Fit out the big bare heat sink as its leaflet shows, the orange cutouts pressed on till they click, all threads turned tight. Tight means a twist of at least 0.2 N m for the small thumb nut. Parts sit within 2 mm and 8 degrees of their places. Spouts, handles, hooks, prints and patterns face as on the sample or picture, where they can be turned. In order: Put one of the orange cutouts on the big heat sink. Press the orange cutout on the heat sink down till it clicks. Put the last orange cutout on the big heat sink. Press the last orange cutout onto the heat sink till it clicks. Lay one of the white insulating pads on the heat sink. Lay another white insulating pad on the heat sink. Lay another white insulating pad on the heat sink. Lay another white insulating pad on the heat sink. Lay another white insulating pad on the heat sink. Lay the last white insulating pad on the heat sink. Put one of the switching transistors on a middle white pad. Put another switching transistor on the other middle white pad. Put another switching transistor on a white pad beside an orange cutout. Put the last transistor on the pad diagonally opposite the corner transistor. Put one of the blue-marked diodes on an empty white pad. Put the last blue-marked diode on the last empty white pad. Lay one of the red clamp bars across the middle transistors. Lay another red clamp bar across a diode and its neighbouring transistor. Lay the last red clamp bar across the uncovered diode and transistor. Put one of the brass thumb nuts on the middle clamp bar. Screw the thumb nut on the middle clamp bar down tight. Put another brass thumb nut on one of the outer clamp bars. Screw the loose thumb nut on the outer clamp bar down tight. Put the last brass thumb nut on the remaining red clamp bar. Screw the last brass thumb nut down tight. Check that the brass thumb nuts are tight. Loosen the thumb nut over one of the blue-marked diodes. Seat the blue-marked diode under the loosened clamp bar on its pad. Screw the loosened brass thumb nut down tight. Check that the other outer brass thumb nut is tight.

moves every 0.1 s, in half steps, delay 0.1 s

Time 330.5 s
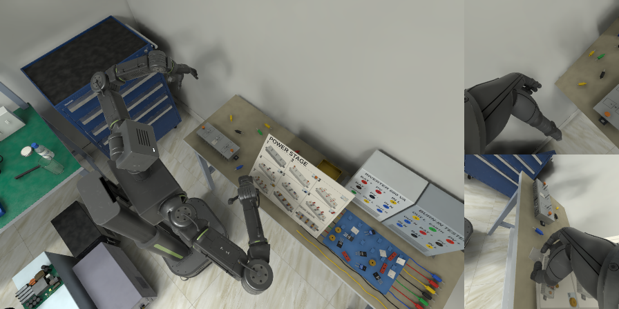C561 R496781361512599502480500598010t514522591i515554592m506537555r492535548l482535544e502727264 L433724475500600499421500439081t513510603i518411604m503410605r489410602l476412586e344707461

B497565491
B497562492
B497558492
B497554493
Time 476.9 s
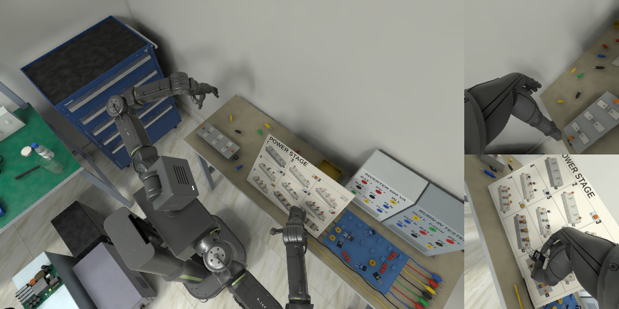C561 R548773319514599505524492597008t515524591i515552591m506537554r492535549l482535544e528724221 L461724442500600500424500435081t513510603i518411604m503410605r489410602l476412586e372706424

B496578488
B496577488
B496576488
B496575488
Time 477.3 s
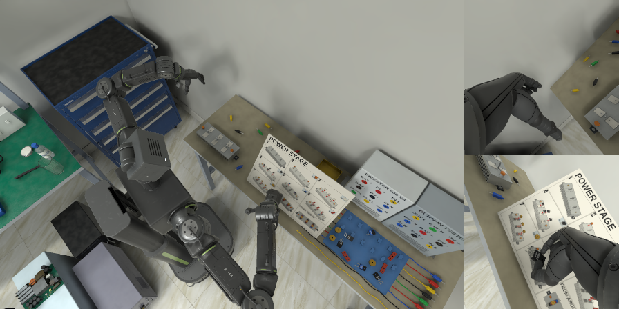C561 R524772341514599504528492596008t515524591i515552591m506537554r492535549l482535544e504724241 L442724467500600499421500438081t513510603i518411604m503410605r489410602l476412586e354706449

B497574488
B497571489
B497568490
B496565490
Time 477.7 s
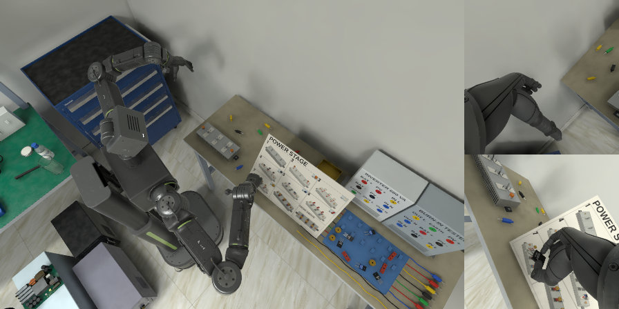C561 R505772360514599504531492595008t515524591i515552591m506537554r492535549l482535544e481724260 L427724488500600499419500441081t513510603i518411604m503410605r489410602l476412586e339706474

B497562490
B497558491
B497554492
B497550493
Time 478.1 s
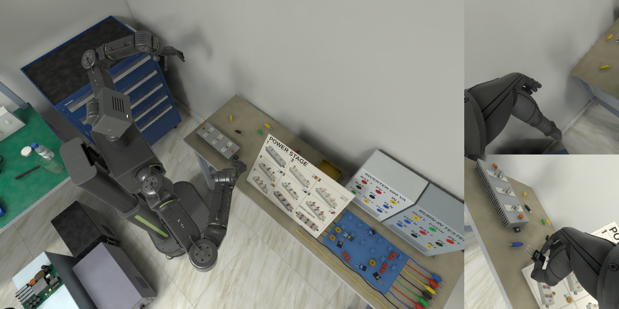C561 R489772376514599503534492594008t515524591i515552591m506537554r492535549l482535544e462724278 L415724506500600499418500443081t513510603i518411604m503410605r489410602l476412586e326707495

B497545493
B498539494
B498533494
B499528495
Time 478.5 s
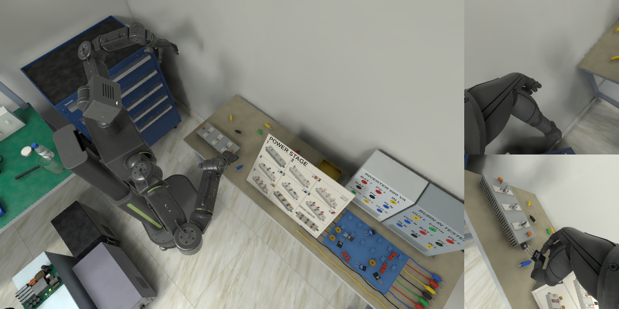C561 R478772388515599503536492593008t515524591i515552591m506537554r492535549l482535544e449724291 L406724520500600499417500445081t513510603i518411604m503410605r489410602l476412586e317707510

B499523496
B499517498
Rt499504498i500496499 B499511499
hold
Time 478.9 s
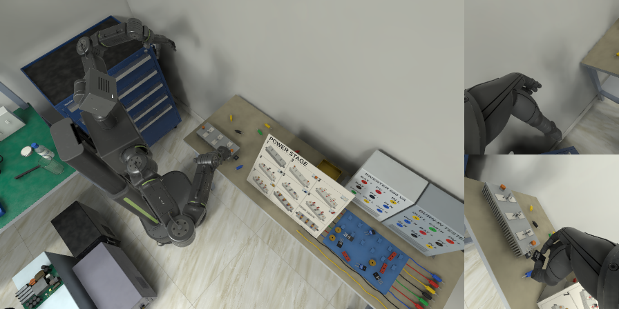C561 R473772394514599503536492593008t515524591i515552591m506537554r492535549l482535544e442724298 L402724526500600499416499445081t513510603i518411604m503410605r489410602l476412586e312706519

hold
hold
hold
hold
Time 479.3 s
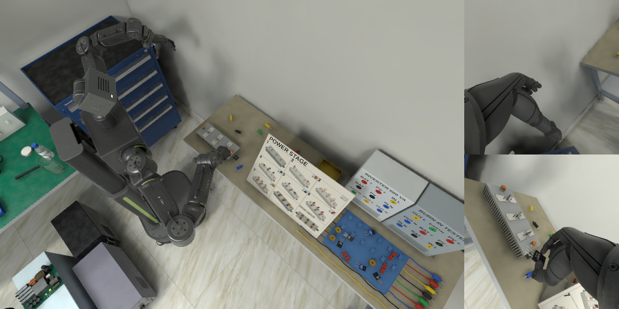C561 R473773394514599503537492593008t514524590i515553592m506537554r492535549l482535544e441724299 L402724526500600500416500446081t513510603i518411604m503410605r489410602l476412586e312706520

hold
R492502517500486500500
R486508532500468502500
R479514552500448502500
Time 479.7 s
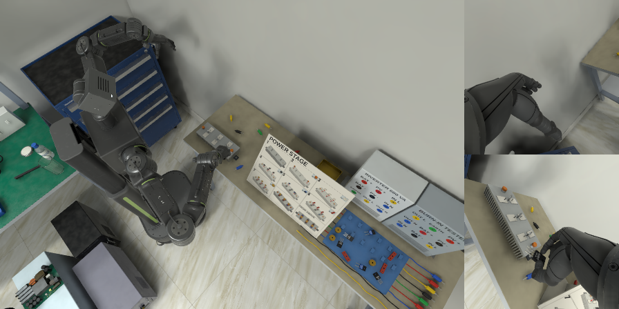C561 R473773395514599503533492594008t514524590i515553592m506537554r492535549l482535544e441724299 L402724526500600500416500445081t513510603i518411604m503410605r489410602l476412586e312707520

R473516568500436502500
R469516575500430502500
R468518579499428504500
R468516579499426504500
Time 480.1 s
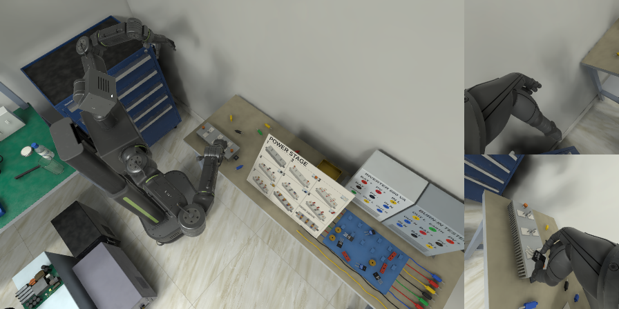C561 R468776407511599507497493600008t514524590i515553592m506537554r492535549l482535544e451723307 L402724526500600500416500445081t513510603i518411604m503410605r489410602l476412586e312706520

R468518579500426502500
R469518577500426502500e566496603 Le502500500
R469520575498428501500
R474528566498432501500
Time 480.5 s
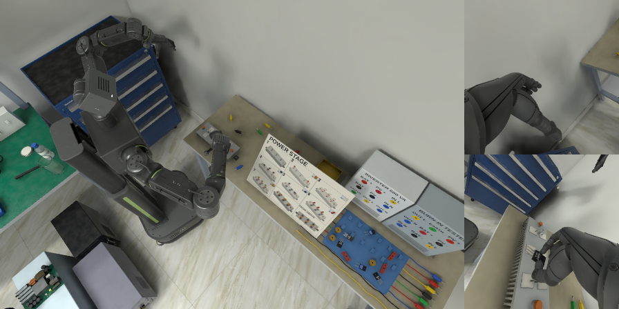C561 R464779418506599509460494592008t514524590i515553592m506537554r492535549l482535544e463722322 L402724526500600500416500445081t513510603i518411604m503410605r489410602l476412586e312707520

R477536552500442500500
R484544533500460500500
R490542516
R495530505
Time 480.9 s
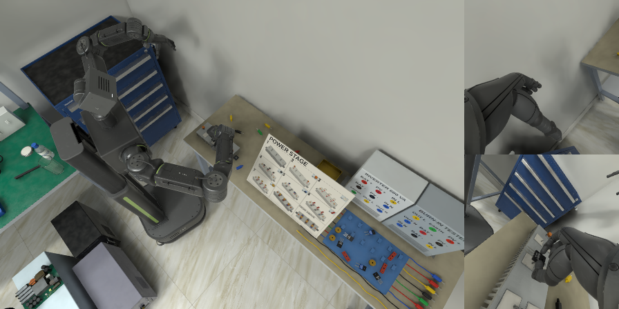C561 R460785429502600509430495571008t514524590i515553592m506537554r492535549l482535544e470725338 L402724526500600500416500445081t513510603i518411604m503410605r489410602l476412586e312707520

hold
hold
hold
Rt501503498
hold
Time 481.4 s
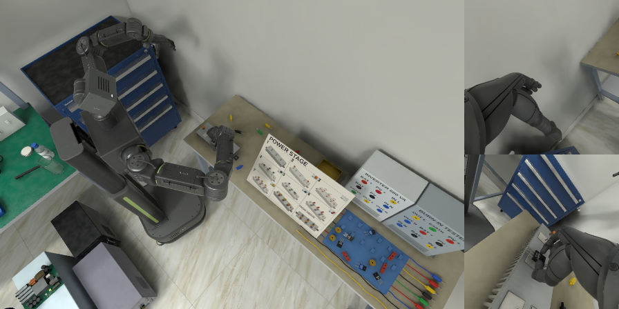C561 R459788429502600509429495570008t514524590i515553592m506537554r492535549l482535544e470726340 L402724526500600500416500445081t513510603i518411604m503410605r489410602l476412586e312707520

R501500496503502503500
R501500494507504506500
hold
R499502496
